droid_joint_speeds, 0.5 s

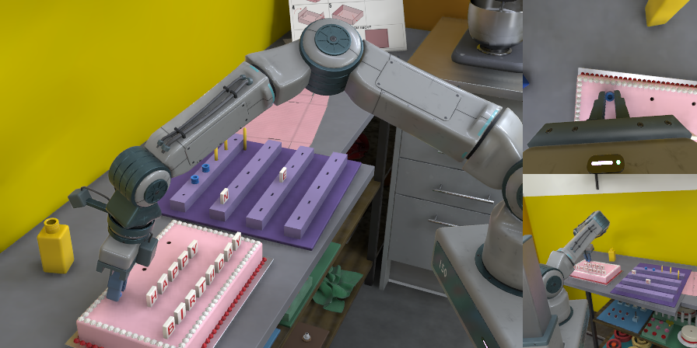R joints -142 -66 -118 81 -74 60 57, 715 -66 72, 25 -9 -96, -33 -95 1, 15. Torso joints 463. Base. Camera 599 847 804, -11 -86 -50, -99 13 0

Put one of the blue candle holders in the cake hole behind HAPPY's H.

[0.00, -0.02, -0.01, 0.00, -0.01, -0.01, 0.00, 0.91, 0.000, 0.000, 0.000, -0.002]
